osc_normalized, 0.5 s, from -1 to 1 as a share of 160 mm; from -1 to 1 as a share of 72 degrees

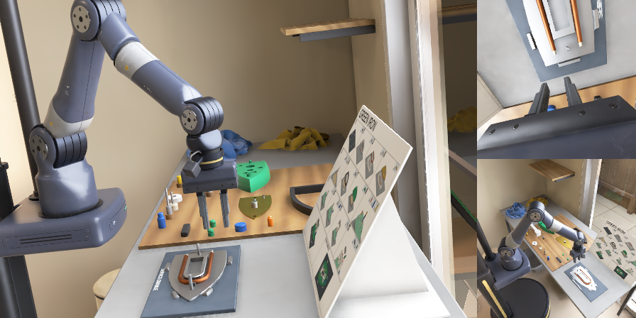R 456 -279 866, 0 0 -100, -100 0 0, 31. Base. Camera 591 -1496 1269, -6 97 -22, 99 3 -12

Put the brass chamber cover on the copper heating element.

[0.195, 0.654, 0.001, -0.004, 0.001, -0.007, 0.44, 0.000, 0.000, 0.000]
